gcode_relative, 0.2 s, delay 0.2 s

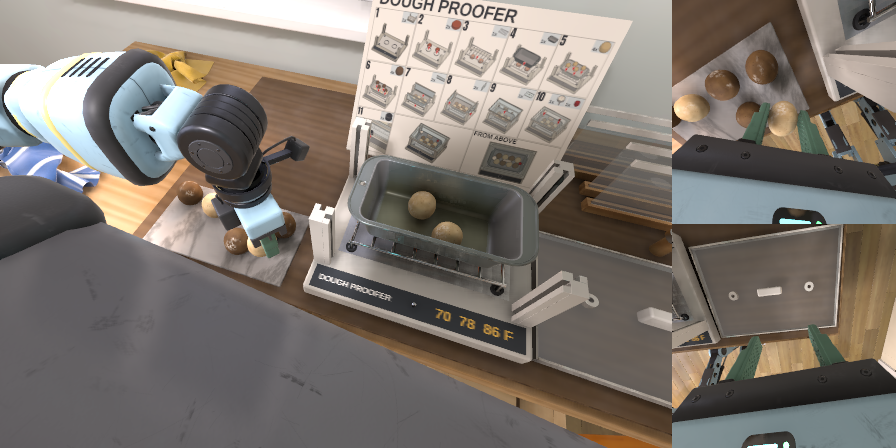R 433 -412 214, 10 2 -100, 18 -98 0, 66. L 348 230 86, 0 0 -100, -57 -82 0, 39. Base. Head 24 57. Camera 168 29 501, 50 22 -84, 40 -91 0

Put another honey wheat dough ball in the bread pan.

T2 G91 G1 X9.4 Y-12.4 Z42.2 A-0.1 B-0.2 C-0.5 S35.4
